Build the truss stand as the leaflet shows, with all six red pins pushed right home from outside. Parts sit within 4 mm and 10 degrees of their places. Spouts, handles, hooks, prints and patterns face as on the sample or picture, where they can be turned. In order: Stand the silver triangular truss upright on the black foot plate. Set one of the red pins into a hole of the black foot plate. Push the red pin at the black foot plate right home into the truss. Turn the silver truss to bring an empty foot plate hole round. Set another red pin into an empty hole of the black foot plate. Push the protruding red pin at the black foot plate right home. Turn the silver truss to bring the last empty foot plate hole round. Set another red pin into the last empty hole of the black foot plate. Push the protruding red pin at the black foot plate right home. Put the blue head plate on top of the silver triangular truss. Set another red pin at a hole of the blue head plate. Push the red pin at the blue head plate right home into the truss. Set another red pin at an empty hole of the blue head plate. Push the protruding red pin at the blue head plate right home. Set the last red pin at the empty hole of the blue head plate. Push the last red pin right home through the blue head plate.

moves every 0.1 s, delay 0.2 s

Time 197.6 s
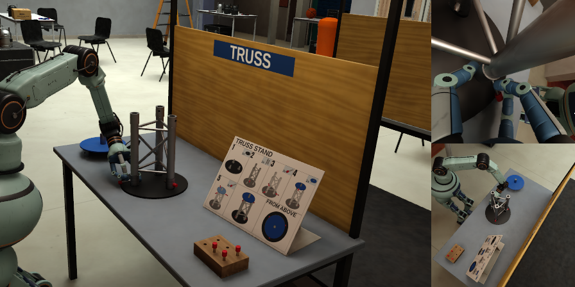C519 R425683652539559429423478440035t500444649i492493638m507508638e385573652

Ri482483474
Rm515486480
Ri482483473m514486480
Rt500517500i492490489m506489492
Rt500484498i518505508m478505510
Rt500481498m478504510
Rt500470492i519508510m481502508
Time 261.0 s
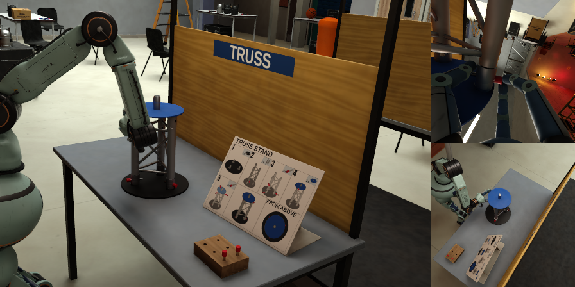C519 R426624651464507593409475466036t500441646i506504647m489506649e417538592

R501499500499501502500t500516499i482489488m523488486
R501498501498502503500t500529496i470482474m535480472
R500498501498502504500t500540491i463478460m540476459
R500498501498502504500m538476461
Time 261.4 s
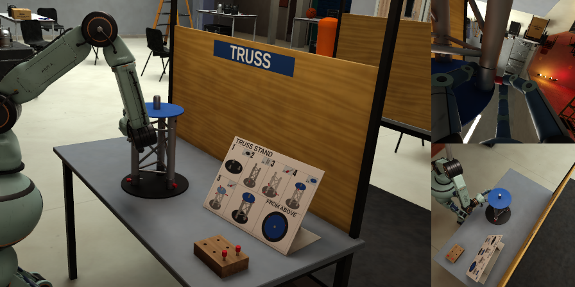C519 R426623652465507593409472468031t500445646i504503646m492506647e416538592

Rm535476463
Ri464479462m533476464
hold
Ri465479462m532476464
hold
Ri466479462m531476464
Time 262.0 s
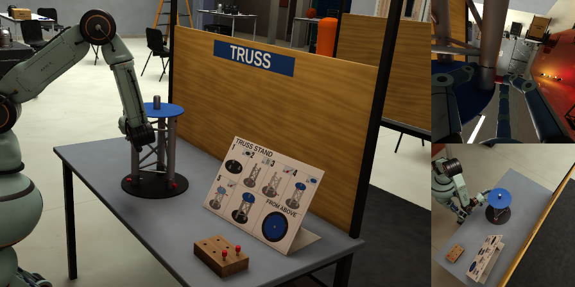C519 R426623652466507594410469470029t500445646i505503646m495505647e416537592

Rm530477465
Rt500498501i495496495m503496496
Rt500483499i511505504m494503501
Rt500479497i513507505m494503501
Rt500478495i513507506m496503501
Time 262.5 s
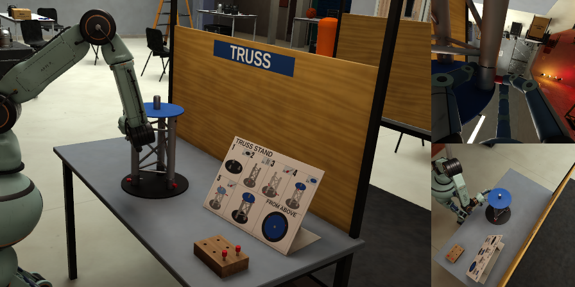C519 R426623652466507594410469470032t500443647i506503646m493506646e415537592

Rt500490499i503502502m499501501
Rt500498502i495498498m502498500
Rt500503503i492496496
Rt500504502m502497499
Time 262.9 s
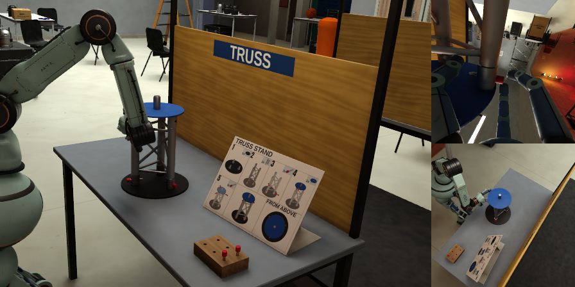C519 R426623652467507594410469470057t500421644i515508650m489508647e416537592

Rt500503501i496498498
Rm502498499
Rm503497499
Rm504496498
Rm504495498
R501500499m505495498
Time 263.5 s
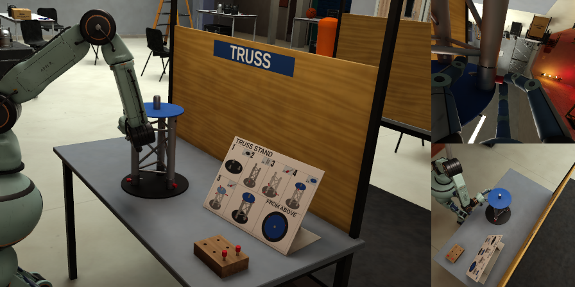C519 R426623652466507594410469470048t500425646i509505647m491506647e415537592

R501500497m505495497
R502500493
R503499486m505495496
R506499476m504497496
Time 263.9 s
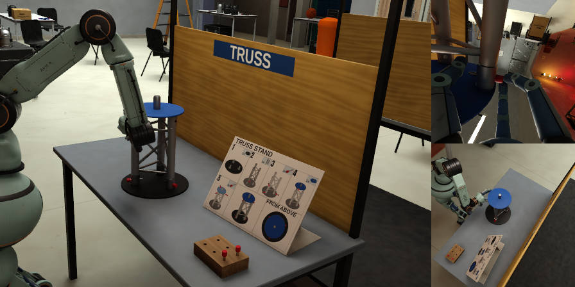C519 R426623651466507594410469470047t500425646i509505647m491505647e416537591

R510498467499500499500m500501499
R514498460498499496500m497503502
R517499453498498491500m497504502
R520501449496497485500m498503502
